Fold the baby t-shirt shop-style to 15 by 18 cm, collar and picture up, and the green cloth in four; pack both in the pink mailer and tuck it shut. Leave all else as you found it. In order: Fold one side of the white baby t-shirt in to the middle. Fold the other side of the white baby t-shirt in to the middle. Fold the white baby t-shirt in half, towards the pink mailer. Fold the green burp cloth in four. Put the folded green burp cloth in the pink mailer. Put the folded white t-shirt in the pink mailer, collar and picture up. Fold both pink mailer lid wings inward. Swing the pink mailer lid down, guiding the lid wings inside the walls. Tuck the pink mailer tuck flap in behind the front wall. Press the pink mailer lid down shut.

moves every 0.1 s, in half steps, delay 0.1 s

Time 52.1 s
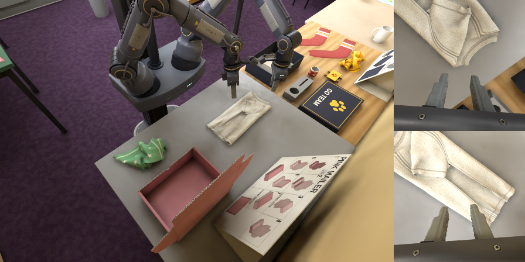C556 R547672414518596480487482402033e473572419 L595674428503600495511504599033e552576484

R549518559501534487500 L515512490497536500500
R552520562503534489500 L514512491497536500500
R552522559503536489500 L513514493497536500500
R550524557503534489500 L511514491497536500500
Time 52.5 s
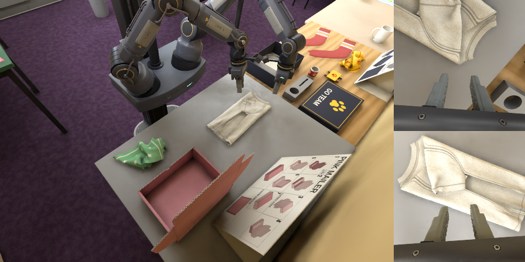C556 R558676427521595476460486410033e482577430 L599677426501600493539506592033e557580484

R547524555501534487500 L508516491497536500500
R545526549501534487500 L506516494497536500500
R543526548503534489500 L504518496497538500500
R536526538501530490500 L501520499497534500500e539536526
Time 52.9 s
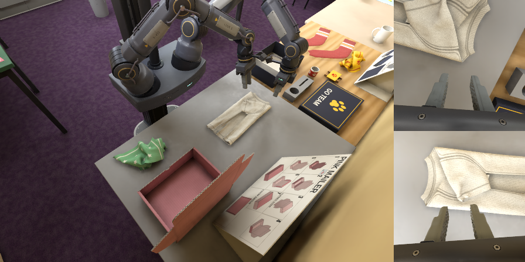C556 R569681438522593471438491422033e490586443 L602681424498600491562508578033e561584484

R532532531500520494500 L499528499499522499500e544542532
R529538528499508499500 L499536501e536538521
R527542524 L496544499
R523542519499500501500 L496548499
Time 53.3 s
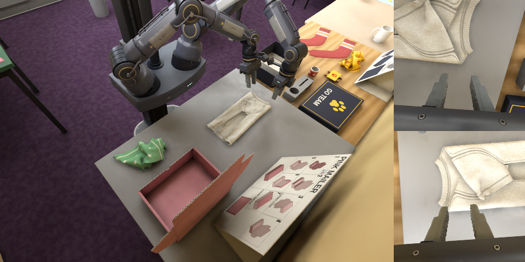C556 R576687445521593468426494433033e496596450 L602686424497600490574508567033e568591489

R517532514 L497540500
R511524511499498501500 L499528501
L499512501
R499504501
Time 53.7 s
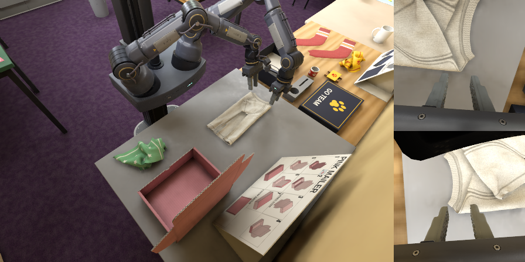C556 R581695449519593468426492433033e501605453 L602696424497600490574508567033e571595487

R497498500499500499500
hold
L497498500
hold
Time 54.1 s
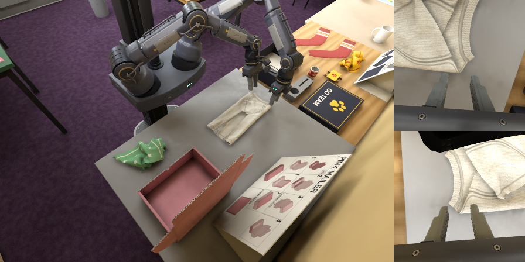C556 R581696449520592467427491433033e501606453 L602696424497600490574508567033e571595487

hold
R499496499
L496498499
hold
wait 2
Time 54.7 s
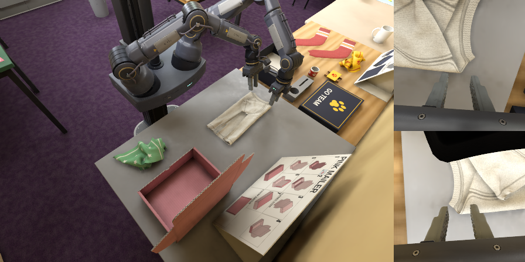C556 R581696449520592467427491433033e501606453 L602696424497600490574508567033e571595487

R499504499 L497504500
R499512499 L496512501
R501520499 L493522502
R501524499 L492528503
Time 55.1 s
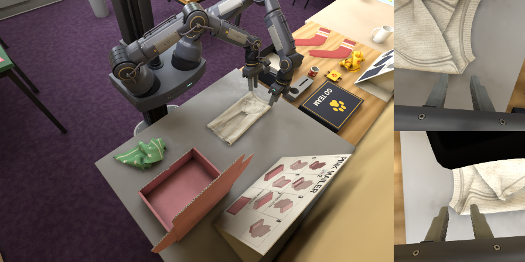C556 R581698449520592467427491433033e502607453 L602698424498599490574508567033e571595487

R499524499 L492526503
R499520499 L493522504
R500516500 L496516501
R500512500 L497512500
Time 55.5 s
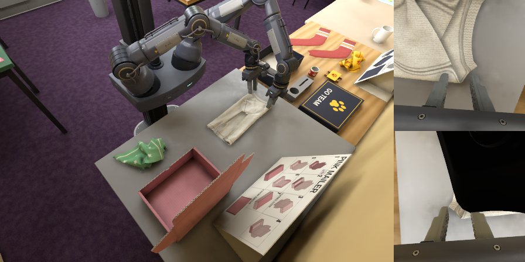C556 R582703448520592467427491433033e503610453 L601704425497600490574508567033e573597486

R497506500 L499508499
R497504500 L497506500
R497504500 L497504500
hold
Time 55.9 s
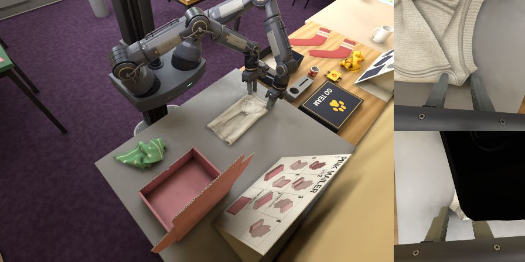C556 R582704448520592467427491433033e503611453 L601705425497599490574508567033e573599485

R497502500 L497502500
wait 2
R497502500500500500497 L497502500500500500496
hold
R496500499 L497502500500500500492
L496502499
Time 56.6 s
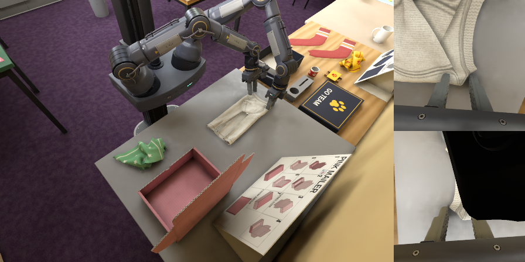C556 R582705448520592466427491433032e504612454 L601705424497599490574509567025e574599485

R493500499501500501491 L496502499500500500495
L494502497
R494502497500500500496 L493502499501500499496
R494500497 L491502497
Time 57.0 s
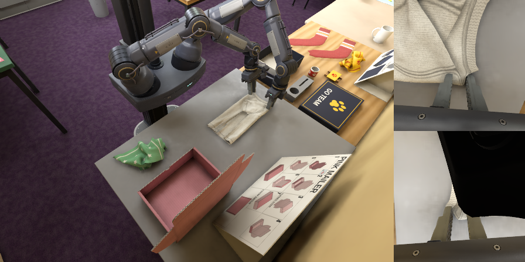C556 R581705448519592467427491433017e503611453 L600705424497599490573509567016e574599485

R493500496501500499495 L494502497500500500496
L494502497
R494502497500500500497 L494504497500500500497
R494502497
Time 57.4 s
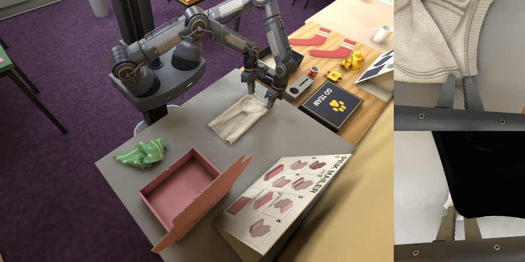C556 R581704447519592467427491433008e503610453 L600705423497599490573509567010e573599485

R493502496500500500497 L494504497501500499497
L491504497
R494500497 L491504497
R494500497
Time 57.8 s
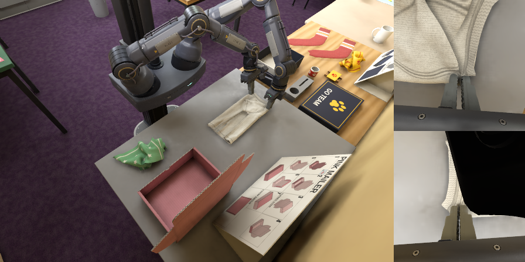C556 R580704447519592467427491433002e503609453 L599705423498599490573508567006e573598484

R493502496 L494504497
hold
hold
hold
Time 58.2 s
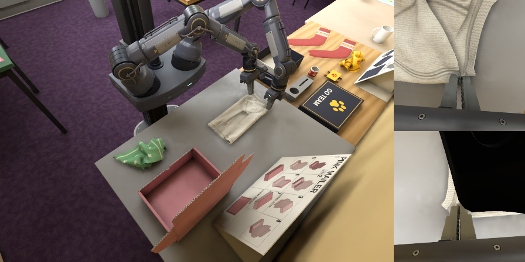C556 R580705446520592467427491433002e503609453 L599705423498600490574508567006e573598484

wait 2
R496496499501500499500 L493500499
R494490497 L491494497501500499500
R493482496503500497500 L491486494
R491474494 L491478494503500497500
R489472494503500497500 L491474494503500497495
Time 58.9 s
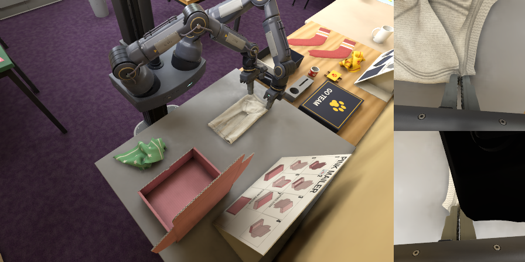C556 R579703446520592468427493432002e502607452 L598704422498600491574507567005e572597483

R489472494503500497500 L489474494503500497500
R486472492504502496500 L487474490503500497500
R484472487504500496500 L486472489504500496500
R481474485504500496500 L483472486506500494500
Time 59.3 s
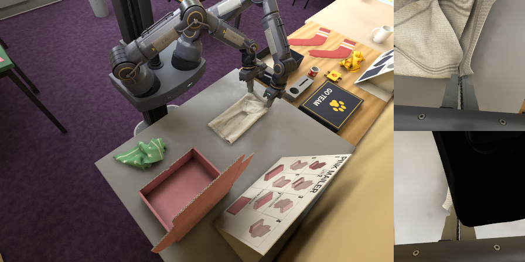C556 R577698444522593470426496433002e499600450 L596699421500600493574505568003e570594482

R479472482504500493500 L479472485506500494500
R476474482504500493500 L479474482506500494500
R477476483506500494500 L480476483506500494500
R481482488504500496500 L484482487504500493500
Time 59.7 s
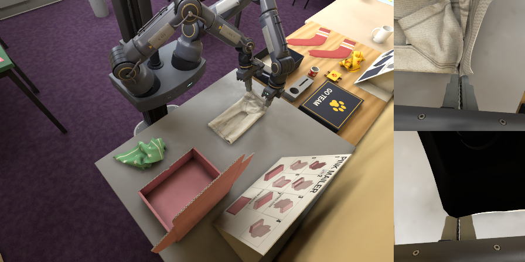C556 R573692441526593473426501432002e494592448 L593694418504600497574499568003e566591479

R489488492504500496500 L489488492503500494500
R493492496 L490492496
L496496499501500499500
R497498500
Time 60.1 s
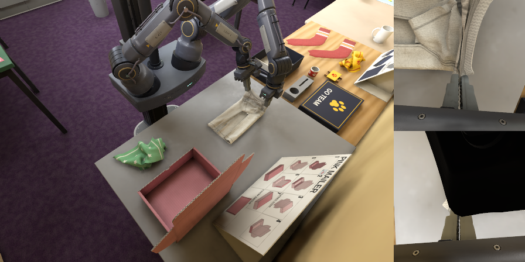C556 R571690439529593476427505432002e492588445 L591691415507600499574495568003e564589477

hold
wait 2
R491494494504500496500 L491494494503500497500
R483490486507500493500 L483490489506500494500
R470482476508502491500 L471482478508500491500
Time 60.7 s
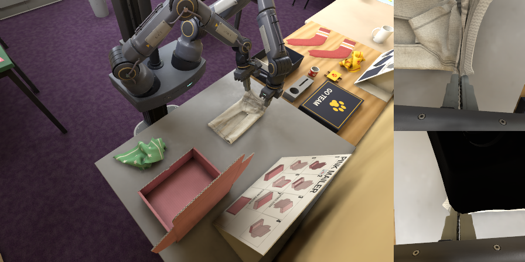C556 R571690439529593476427506432002e491588445 L591691415508600500573494568003e563589476

R461478468507500493500 L464478471508500491500
R456474462506500491500 L459474465508500491500
R450476457507500490500 L456476462508500491500
R450480460508500491500 L456480462507500490500
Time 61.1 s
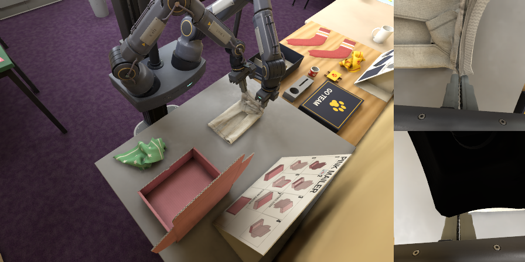C556 R564686433535592481427514433002e485580439 L584687410514599506573486567003e559587470

R453486460507500493500 L458486462507500490500
R459494465507500493500 L460494467508500491500
R460500467508500491500 L463500469508500491500
R461504468510500490500 L464504471508500489500
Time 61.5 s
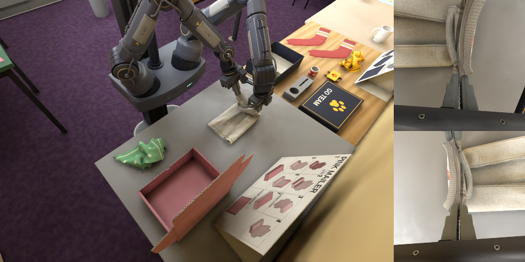C556 R555683424540590486428522434002e477573432 L576684402520597511572478566003e554587462

R461506468510500490500 L463506469508500489500
R461508468510500490500 L463508469510500490500
R463510467510500490500 L463510469510500490500
R464512468508500489500 L467512471510500490500
